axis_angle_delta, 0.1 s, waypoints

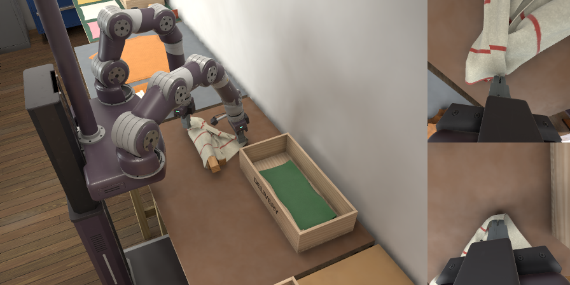R 495 85 827, 15 0 -99, -3 -100 0, 2. L 317 252 844, 1 1 -100, -73 -68 -1, 2. Base. Camera -11 -1060 1923, 24 71 -66, 93 -37 -6

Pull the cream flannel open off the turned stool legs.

right position: 0.0 -0.7 1.5; rotation: 0.38 0.92 -0.07 0.3; gripper: 0.1
left position: 1.5 0.8 4.2; rotation: 0.10 -0.11 -0.99 8.6; gripper: 0.5
base: 0.0 0.0 0.0
